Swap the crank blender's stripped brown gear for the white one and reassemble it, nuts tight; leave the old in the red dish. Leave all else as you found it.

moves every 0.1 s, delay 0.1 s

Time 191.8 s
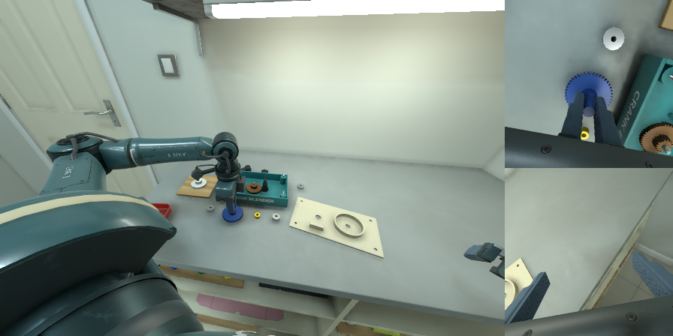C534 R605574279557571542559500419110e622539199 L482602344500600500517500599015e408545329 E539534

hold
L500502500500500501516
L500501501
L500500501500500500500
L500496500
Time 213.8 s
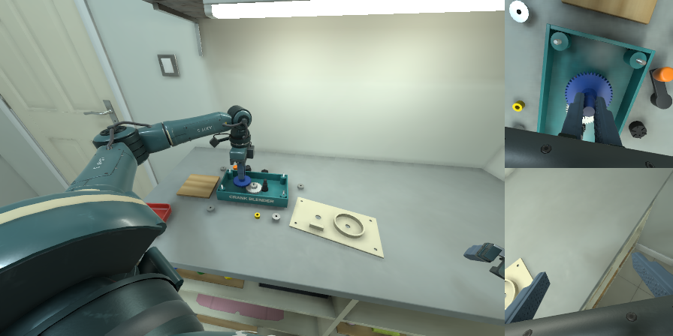C534 R605574279557571542559500419110e622539199 L488593376500600500517500599015e423543338 E539534

L500505500
L500505500
L500505500
L500505500
L500505500
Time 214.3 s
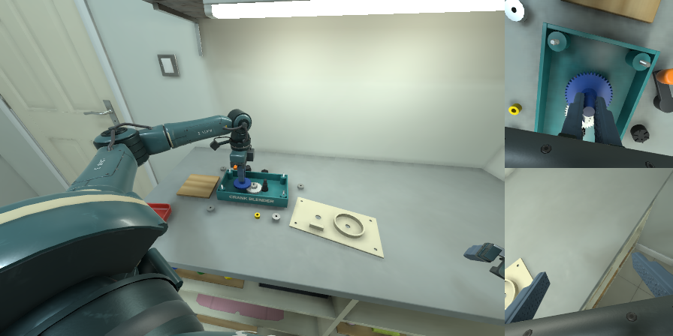C534 R605574279557571542559500419110e622539199 L488596376500600500517500599015e423544338 E539534

L500505500
L500504500
hold
L500501500
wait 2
L500500500500499500516
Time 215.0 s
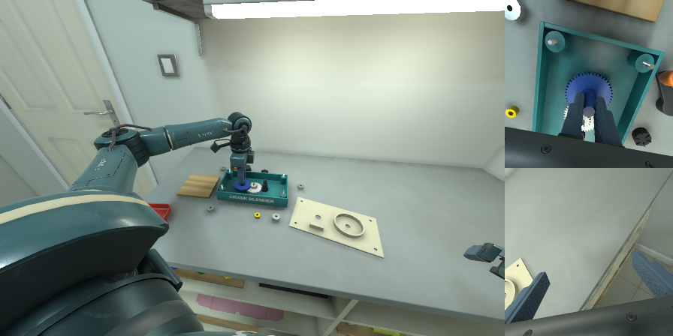C534 R605574279557571542559500419110e622539199 L488598376500600500517500599015e423545338 E539534

hold
L500500500500500500500
L500497500
L500485500
L501473498
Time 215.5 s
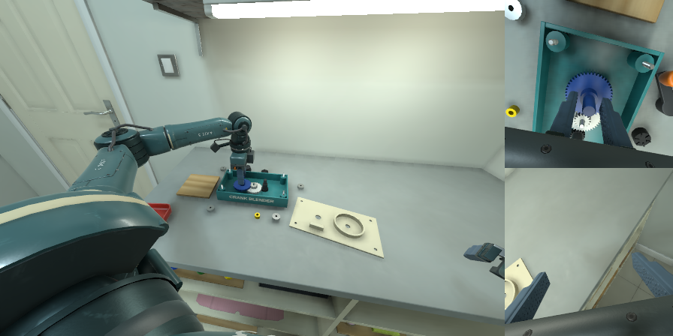C534 R605574279557571542559500419110e622539199 L488598376500600500516500599031e423545338 E539534

L506469488
L510473476
L515484463
L520495453e501497502
L522502449e504498503
